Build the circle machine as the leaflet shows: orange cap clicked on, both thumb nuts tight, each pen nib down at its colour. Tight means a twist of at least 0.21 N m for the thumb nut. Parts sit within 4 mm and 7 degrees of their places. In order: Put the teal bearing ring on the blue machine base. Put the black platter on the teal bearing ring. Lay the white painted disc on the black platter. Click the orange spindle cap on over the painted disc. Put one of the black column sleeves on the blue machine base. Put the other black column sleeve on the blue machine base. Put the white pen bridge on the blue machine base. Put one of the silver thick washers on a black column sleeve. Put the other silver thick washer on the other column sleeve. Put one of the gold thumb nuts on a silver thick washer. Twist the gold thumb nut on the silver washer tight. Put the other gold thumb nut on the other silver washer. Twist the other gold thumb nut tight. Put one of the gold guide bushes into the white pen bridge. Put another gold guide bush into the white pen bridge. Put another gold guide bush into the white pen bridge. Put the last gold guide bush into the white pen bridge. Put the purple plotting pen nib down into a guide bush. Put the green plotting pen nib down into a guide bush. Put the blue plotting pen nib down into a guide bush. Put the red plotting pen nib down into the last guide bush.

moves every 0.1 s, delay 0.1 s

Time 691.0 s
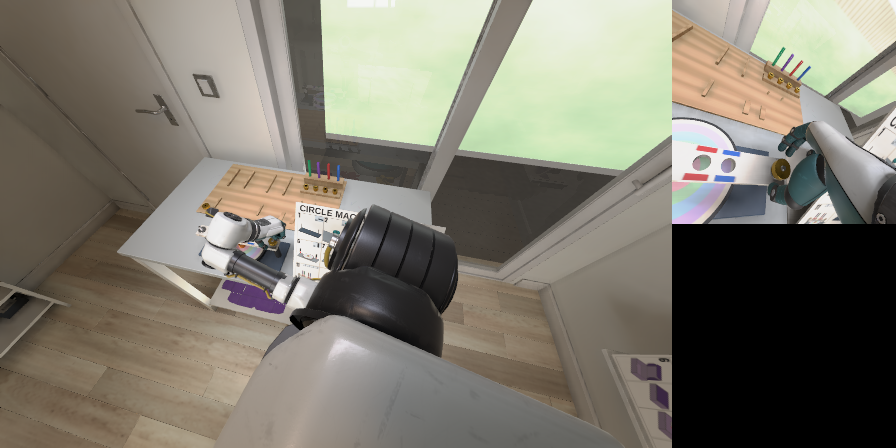C554 R447659351500600500557500583046t514516624i524577625m506577625r490540566l479539559e497632287 E433553

hold
R500499499500489500500
R500499499499477500500
R501499498500467500500
R501498498500462500500
R501499498500458500500
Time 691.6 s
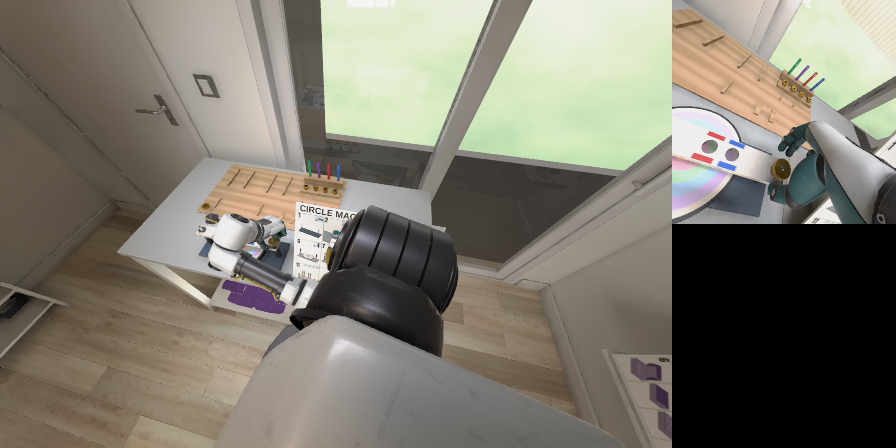C554 R447659351500600500529500596046t514516624i524577625m506577625r490540566l478539560e507633285 E433553

R500498499500457500500
R500498499500457501500
R500498499500459501500
R500499499500462501500
R499499499500468500500
